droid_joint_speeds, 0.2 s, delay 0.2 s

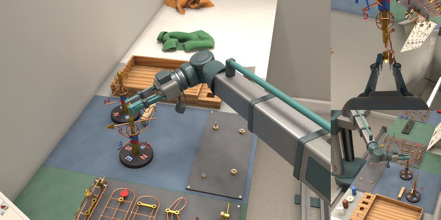R joints 48 86 140 140 74 -85 -93, 716 -412 187, 75 60 -28, -62 78 0, 16. Torso joints 618. Base. Camera 365 333 784, 26 -75 -61, -96 -29 -5

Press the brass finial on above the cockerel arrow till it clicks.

[-0.01, -0.03, -0.018, -0.018, 0.00, 0.19, -0.02, 1.00, 0.000, 0.000, 0.000, 0.00]
